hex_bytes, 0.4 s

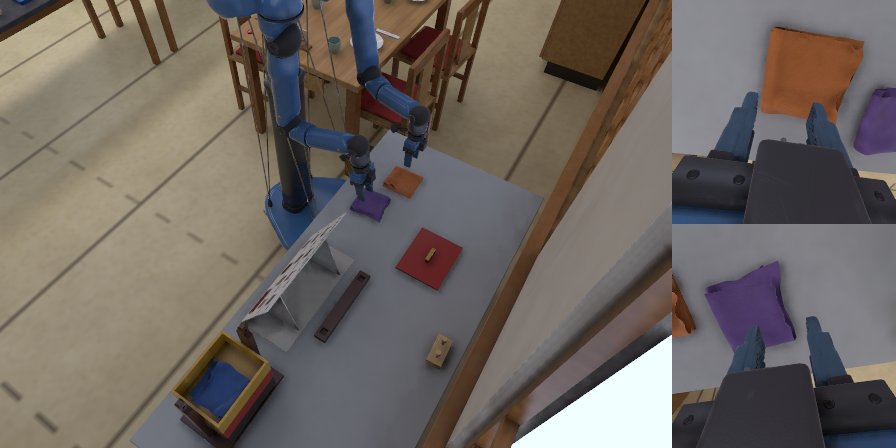R 106 1389 1122, 15 98 -10, -56 0 -83, 44. L 297 1425 1323, -2 100 -2, -56 -3 -83, 50. Base. Camera 1531, 0 82 58, 100 0 0

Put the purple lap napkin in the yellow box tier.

8008008008008008008958186D77F57C57FF802768800800800
